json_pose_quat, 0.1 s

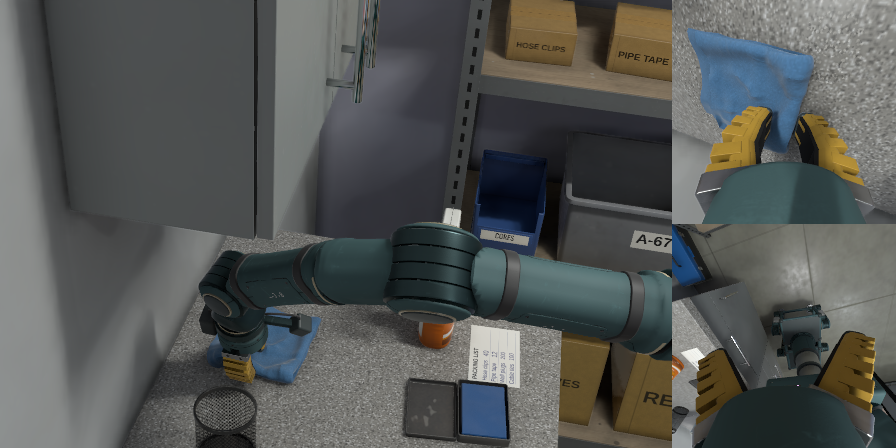R 459 75 248, 0 0 -100, 0 -100 0, 87. L 100 791 33, 32 2 -95, -95 -5 -32, 28. Camera -905 384 1058, 78 22 -59, 31 -95 5
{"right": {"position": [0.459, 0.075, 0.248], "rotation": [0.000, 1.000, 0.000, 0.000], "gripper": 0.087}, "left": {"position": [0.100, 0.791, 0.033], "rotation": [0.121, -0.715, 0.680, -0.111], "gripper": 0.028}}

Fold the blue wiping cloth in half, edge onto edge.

{"left": {"position": [0.091, 0.790, 0.044], "rotation": [0.081, -0.738, 0.665, -0.074], "gripper": 0.026}}
